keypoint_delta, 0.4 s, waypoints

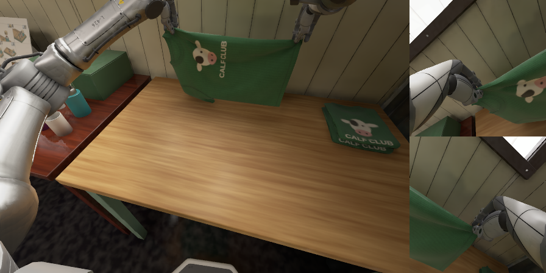R 297 168 594, 8 94 34, 23 -35 91, 0, tips 18 48 132, 24 61 135, 6 60 135, -11 55 131. L -119 168 697, 9 94 34, -23 35 -91, 0, tips 18 -47 132, 24 -63 135, 7 -64 135, -11 -57 131. Base. Head 7 46. Camera 463, 0 72 69, 100 0 0

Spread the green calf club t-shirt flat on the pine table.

R492529468500502495500502495t502523488i497483493m500493496r500500500 L491529468500501496500502497t502478489i498517493m499508496r500499500
